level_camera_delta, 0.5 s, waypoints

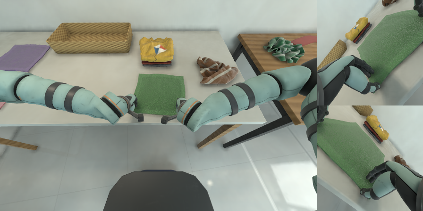R 89 452 235, 0 100 0, 8 0 100, 26, tips 13 20 104, 18 58 105, 3 58 105. L -111 451 253, 0 100 1, -8 1 -100, 25, tips 13 -20 104, 18 -58 105, 3 -58 105. Base. Head 0 45. Camera 467, 0 86 51, 100 0 0

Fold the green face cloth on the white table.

R500505501500500500474t503525491i499484495m500492498 L500504502500500500475t502476491i500515495m501508497 B500500500 E501500
